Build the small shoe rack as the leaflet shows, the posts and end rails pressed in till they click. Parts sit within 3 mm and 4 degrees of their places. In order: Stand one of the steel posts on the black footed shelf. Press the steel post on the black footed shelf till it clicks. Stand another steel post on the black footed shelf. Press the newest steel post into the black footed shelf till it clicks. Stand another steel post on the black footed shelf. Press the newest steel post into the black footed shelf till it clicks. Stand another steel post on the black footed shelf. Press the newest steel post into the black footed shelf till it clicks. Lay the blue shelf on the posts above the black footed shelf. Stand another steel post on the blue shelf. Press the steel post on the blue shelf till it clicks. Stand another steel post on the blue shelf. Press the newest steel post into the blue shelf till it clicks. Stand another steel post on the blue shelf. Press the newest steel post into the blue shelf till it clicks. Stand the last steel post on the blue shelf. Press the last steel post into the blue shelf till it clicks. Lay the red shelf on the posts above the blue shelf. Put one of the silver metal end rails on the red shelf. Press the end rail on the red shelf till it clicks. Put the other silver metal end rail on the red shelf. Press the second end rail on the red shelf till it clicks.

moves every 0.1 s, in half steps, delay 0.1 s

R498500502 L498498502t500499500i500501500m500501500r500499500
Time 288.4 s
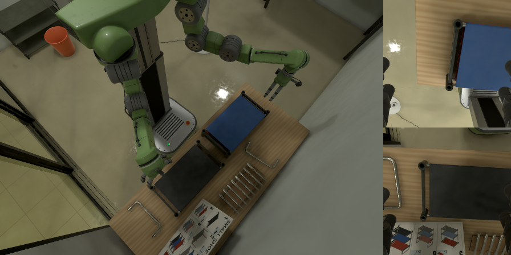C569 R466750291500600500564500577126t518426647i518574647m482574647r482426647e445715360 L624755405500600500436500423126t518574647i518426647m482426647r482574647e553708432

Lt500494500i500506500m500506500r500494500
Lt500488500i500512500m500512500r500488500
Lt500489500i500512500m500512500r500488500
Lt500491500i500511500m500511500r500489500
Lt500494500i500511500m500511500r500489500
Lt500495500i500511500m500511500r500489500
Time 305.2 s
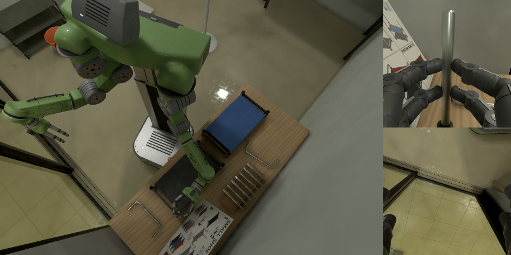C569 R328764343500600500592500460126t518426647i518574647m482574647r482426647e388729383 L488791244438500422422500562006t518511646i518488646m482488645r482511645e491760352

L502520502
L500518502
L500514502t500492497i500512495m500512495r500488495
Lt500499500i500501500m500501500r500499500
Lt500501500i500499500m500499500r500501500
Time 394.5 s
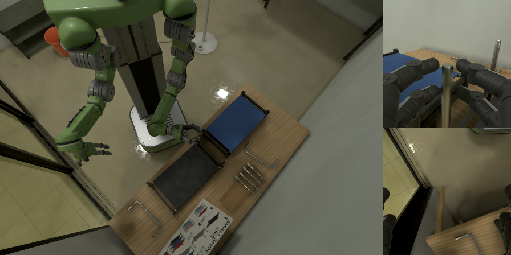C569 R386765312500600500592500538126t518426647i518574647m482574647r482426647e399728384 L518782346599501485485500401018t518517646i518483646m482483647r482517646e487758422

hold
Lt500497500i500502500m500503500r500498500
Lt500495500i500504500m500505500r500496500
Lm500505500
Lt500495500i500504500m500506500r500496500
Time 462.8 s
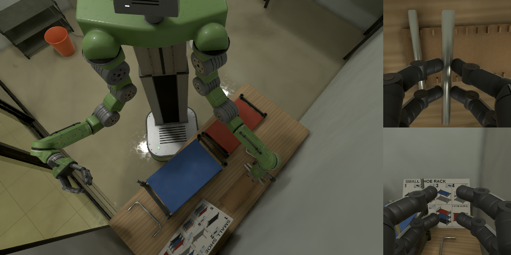C569 R397725272578500438438500422020t518482647i518518647m482518647r482482647e401749362 L597804294500599489424493436006t519511645i518489645m482489645r482511645e549738362

L470458512468524500500
L470460512467522502500
L470460514467522502500
L472460514467522502500
L470462514465524501500
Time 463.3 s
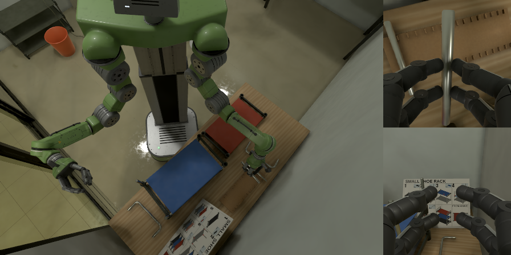C569 R397725272578500438438500422020t518482647i518518647m482518647r482482647e401750362 L589793296495592461412477457006t519511645i518489645m482489645r482511645e539743377

L472460514466524499500
L472462514468522500500
L472462512467522502500
L472462512467524502500
L472462514467524502500
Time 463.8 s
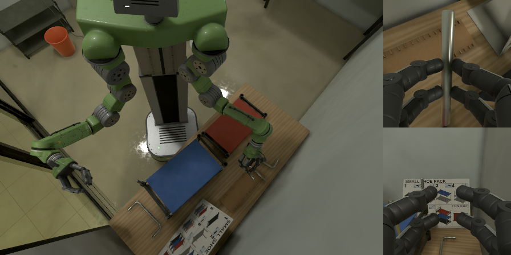C569 R397725273578500438438500422020t518482647i518518647m482518647r482482647e401750362 L580781299484575436406469487006t519511645i518489645m482489645r482511645e532745387

L472462514467522502500
L472462512467522502500
L472462512467524502500
L472462512466524499500
L472462510466522499500
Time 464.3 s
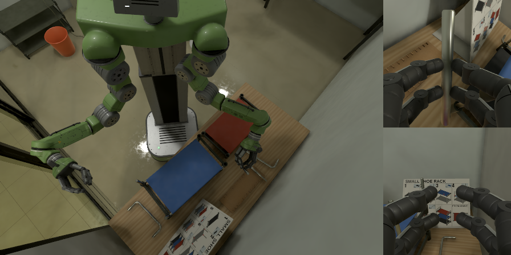C569 R396725273578500438438500422020t518482647i518518647m482518647r482482647e401750362 L572770302469554422406469517006t519511645i518489645m482489645r482511645e527746392

L472462510467522502500
L472462512467524502500
L474462513467524502500
L472464510467524502500
L472462510468524500500
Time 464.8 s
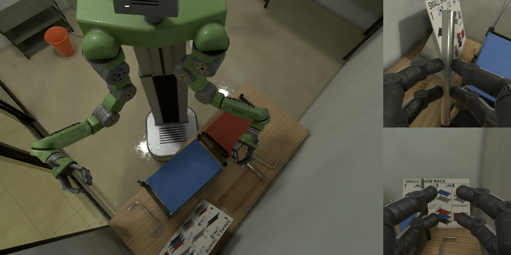C569 R397725273578500438438500422020t518482647i518518647m482518647r482482647e401750362 L564760304452529417412479543006t519511645i518489645m482489645r482511645e526747393

L472462510468524500500
L472462510467522502500
L472464510467522502500
L471476504470520500500
L471500494478516501500
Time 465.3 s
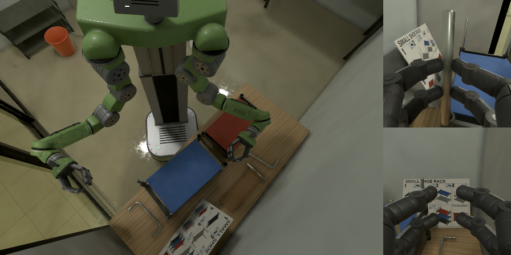C569 R397725273578500438438500422020t518482647i518518647m482518647r482482647e401750362 L556749306436506423423495564006t519511645i518489645m482489645r482511645e528747392

L477514491488510500500
L489510494
hold
hold
hold
hold
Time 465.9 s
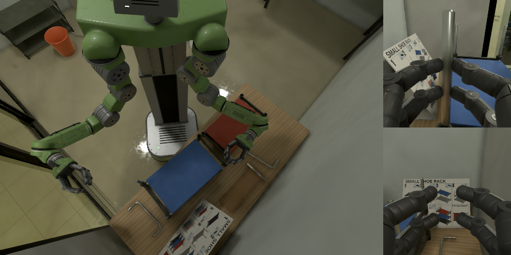C569 R397725273578500438438500422020t518482647i518518647m482518647r482482647e401750362 L552751305431500427427500569006t519511645i518489645m482489645r482511645e529748391

L502500502
hold
hold
L501498504
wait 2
L502510500
L502520498498500500500
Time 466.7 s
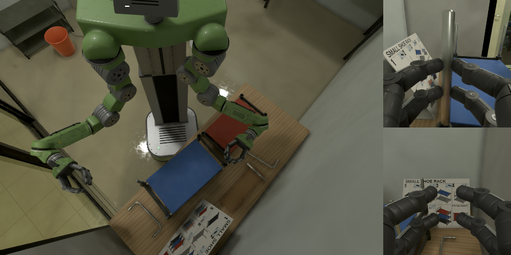C569 R397725273578500438438500422020t518482647i518518647m482518647r482482647e401750362 L552751305432500427427500568006t519511645i518489645m482489645r482511645e529748391

L502522500
L502520500
L500520502
L500520502t500489495i500518492m500517492r500483492
L500512502t500496499i500506498m500506498r500494498
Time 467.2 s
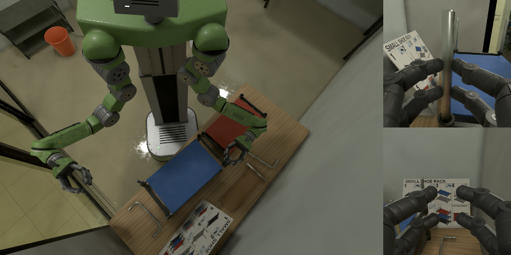C569 R397725273578500438438500422020t518482647i518518647m482518647r482482647e401750362 L552757304431500427427501569006t519511645i518489645m482489645r482511645e530750390

Lt500501500i500499500m500499500r500501500
Lt500501500i500499500m500499500r500501500
Lt500502500i500498500m500498500r500501500
Lr500502500
Lt500501499
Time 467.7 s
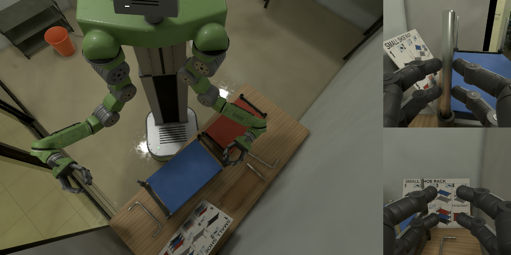C569 R397725273578500438438500422020t518482647i518518647m482518647r482482647e401750362 L552758304432500427427501568011t519513646i518486646m482486646r482513646e530750390

Li500499500m500499500
Lt500502500i500498500m500498500r500502500
Lt500503501m500498501
L502496502i500498501m500498501r500502501
L502480502r500502501
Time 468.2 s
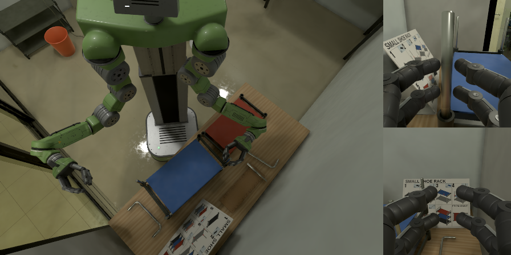C569 R397725273578500438438500422020t518482647i518518647m482518647r482482647e401750362 L552758304432500427427501568015t519516646i518484646m482484646r482516646e530750390

L500460502m500499500
L498444500t500501500i500499500
L498438500
L500444500
L500460500500500502500
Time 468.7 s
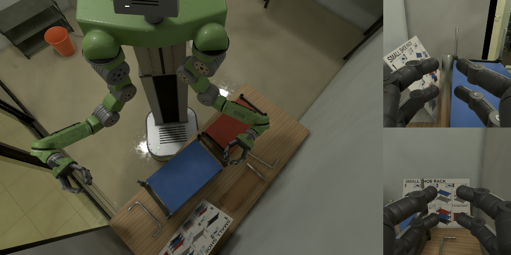C569 R397725273578500438438500422020t518482647i518518647m482518647r482482647e401750362 L552746304432500427427501568019t519517646i518483647m482483646r482517647e529748390

L500478502
hold
L502498502
Lt500498500i500503500m500502500r500497500
Lt500496500i500505500m500505500r500495500
Lt500496500i500505500r500495500
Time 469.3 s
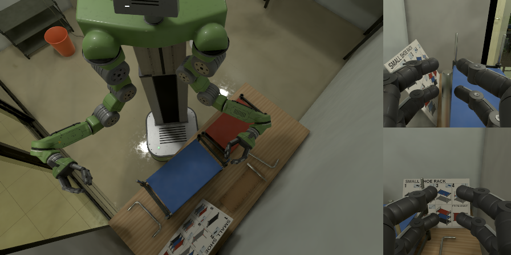C569 R397725273578500438438500422020t518482647i518518647m482518647r482482647e401750362 L552742304432500427427500568018t519517646i518483647m482483646r482517647e530747390

Lt500496500i500505500m500505500r500494500
Lt500496500i500505500m500502500r500497500
Lt500496500i500505500m500500499r500499499
Lt500496500i500505500m500500499r500500499
Lt500496500i500505499
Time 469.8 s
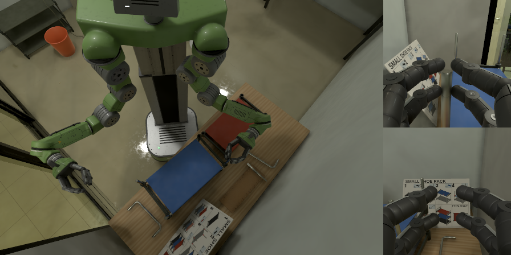C569 R397725273578500438438500422020t518482647i518518647m482518647r482482647e401750362 L552742304432500427427500568004t519511646i518490647m482486647r482513647e530747390

Lt500496500i500504500
Lt500496500i500503500m500500501
Lt500497498i500506497m500506498r500493497
Lt500497498i500508496m500508497r500491497
L500502502t500499498i500505497m500505498r500495498
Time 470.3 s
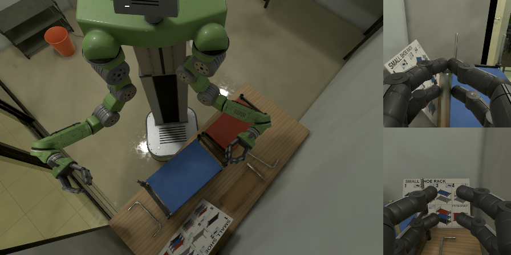C569 R397725273578500438438500422020t518482647i518518647m482518647r482482647e401750362 L552742304432500427427500568000t519507647i518494647m482486647r482512646e530747390

L499514504t500498499
L497528506
L497538506t500495498i500508497m500508497r500492497
L497548504t500488494i500517491m500518492r500482492
L497548504t499483491i500525485m500526487r500475487
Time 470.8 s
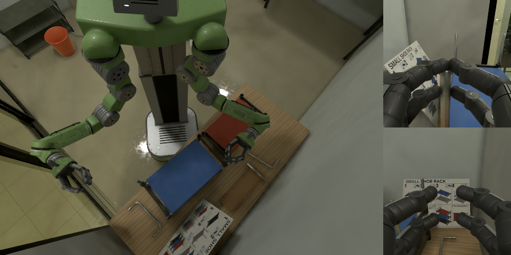C569 R396725273578500438438500422020t518482647i518518647m482518647r482482647e401749362 L551743304432498427427502568000t519507646i518494646m482486646r482511646e529747391

L497546504508502501500
L500546502
L500544500r500478488
L500530500
L502514500
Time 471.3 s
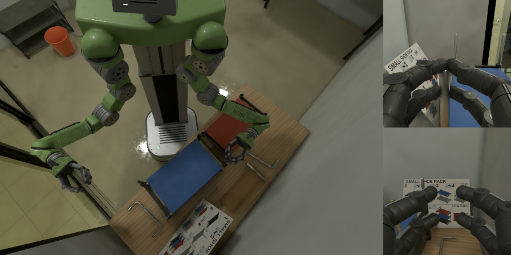C569 R396725273578500438438500422020t518482647i518518647m482518647r482482647e401750362 L551743304432497427427503568000t519505645i518494646m482486646r482509645e530748390

L504500499
L504488499
L504488501t500486492
hold
L501494504
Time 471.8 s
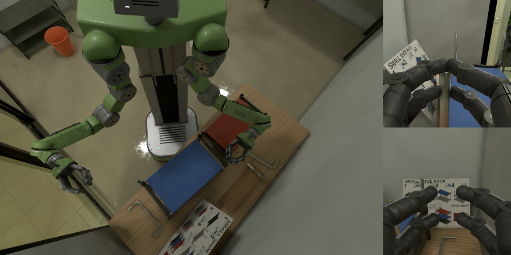C569 R397725272578500438438500422020t518482647i518518647m482518647r482482647e401750362 L551742304431499427427500569000t519505645i518495646m482486646r482509645e530747390

hold
hold
hold
L502506502
L501512504i500524486
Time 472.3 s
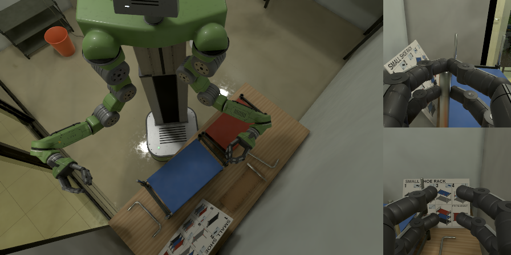C569 R397725272578500438438500422020t518482647i518518647m482518647r482482647e401750362 L552742304431500427427500569000t519505645i518495646m482487646r482509645e530747390

Lt499492495i500516491m500518491r500485492
L500502502t499504499i500500497m500506497r500498498
Lt499512501i500488500m500496500r500508501
Lt500512502i500487501m500495501r500509501
Li500486503m500495501r500509502
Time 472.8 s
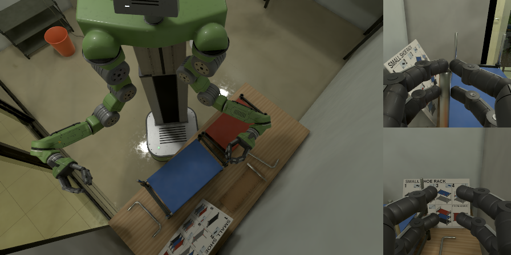C569 R397725273578500438438500422020t518482647i518518647m482518647r482482647e401750362 L552743304431499427427500569000t518510645i518494644m482485646r482511645e530747390

Li500490502r500504501
Li500497500m500499500
L503498506
L519490521i500502500
L536486535502498500500m500501500r500499500
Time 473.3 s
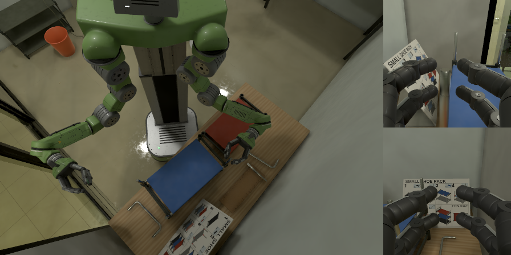C569 R397725272578500438438500422020t518482647i518518647m482518647r482482647e401750362 L552743304431499427427500569022t519518647i518480646m482481647r482519647e530747390

L542502530514490500500
L539526513524484499500i500501500
L534538503530480500500
L533542496532478500500
L531542496533478498500
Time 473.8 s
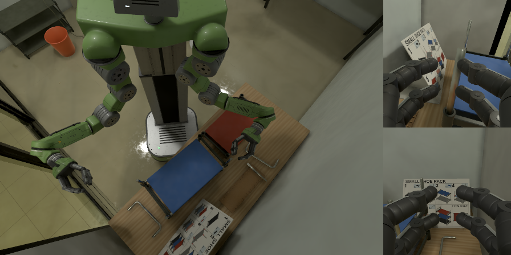C569 R397725273578500438438500422020t518482647i518518647m482518647r482482647e401750362 L561747309439510422421490560021t519518647i518482647m482482647r482518647e531746391

L531542496533478498500
L531542496532476500500
L531544494532476500500
L529542494533478498500
L529542494533478498500
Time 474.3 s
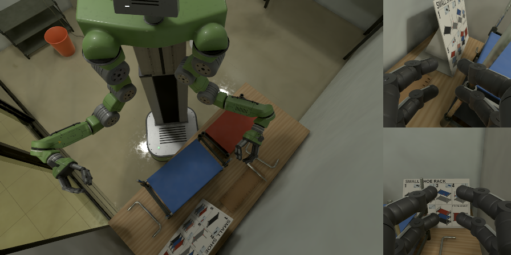C569 R397725273578500438438500422020t518482647i518518647m482518647r482482647e401750362 L570759307455534417411475538020t519518647i518482647m482482647r482518647e529746392

L531542494533476498500
L531542494532476500500
L531542494532478500500
L529542494533478498500
L531542494533478498500
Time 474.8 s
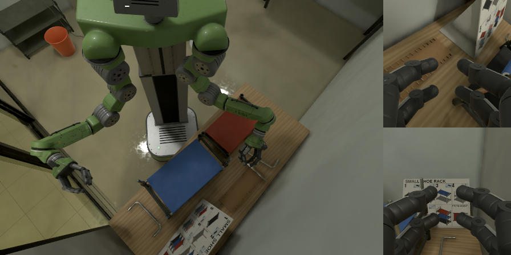C569 R397725273578500438438500422020t518482647i518518647m482518647r482482647e401750362 L579772305473560425406467508020t519518647i518482647m482482647r482518647e530746390

L531542494533476498500
L531542492533476498500
L529542492533478498500
L529542492532478500500
L531544494532478500500
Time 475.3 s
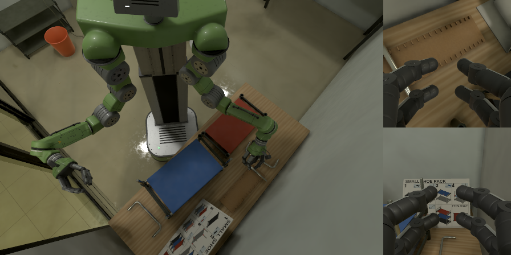C569 R397725273578500438438500422020t518482647i518518647m482518647r482482647e401750362 L588784303487580442407470480020t519518647i518482647m482482647r482518647e535745386

L531542492533478498500
L531542492533478498500
L531542492533476498500
L529544492533476498500
L530542490533478498500
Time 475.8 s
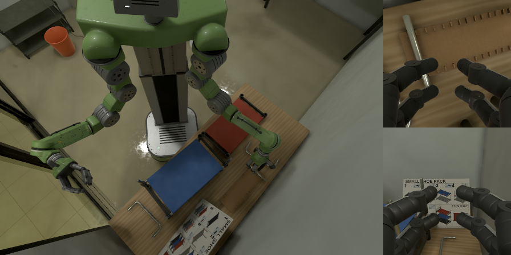C569 R397725273578500438438500422020t518482647i518518647m482518647r482482647e401750362 L596796301496594466414479453020t519518647i518482647m482482647r482518647e542743376

L531544492532478500500
L533544492530478500500
L529542492531480498500
L525534493525484497500
L517522496516488498500
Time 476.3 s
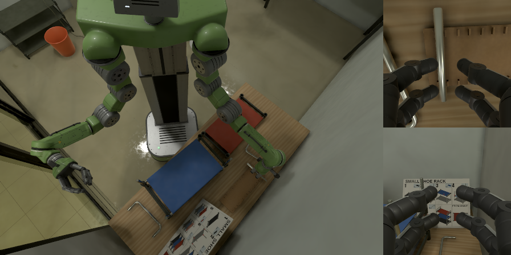C569 R397725272578500438438500422020t518482647i518518647m482518647r482482647e401750362 L604807300499600492424494435020t519518647i518482647m482482647r482518647e553737362

L508510499508492499500
hold
hold
hold
hold
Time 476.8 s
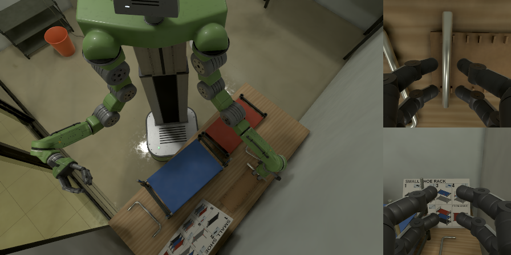C569 R397725273578500438438500422020t518482647i518518647m482518647r482482647e401750362 L606811299500600500428500430020t519518647i518482647m482482647r482518647e556735356

hold
L499514504
L499528504500498500500
L499532504
L499528504
L500526502
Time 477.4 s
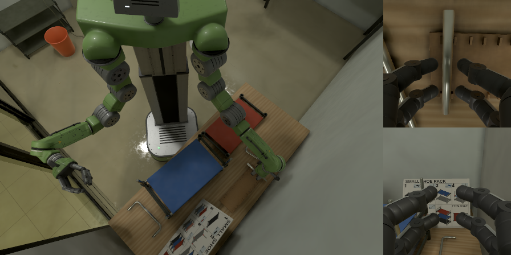C569 R397725273578500438438500422020t518482647i518518647m482518647r482482647e401750362 L606815299500600500429500430020t519518647i518482647m482482647r482518647e557736356

L500524502
L500514502
Lt500497500i500502500m500503500r500497500
Lt500495500i500505500m500505500r500495500
Lt500495500
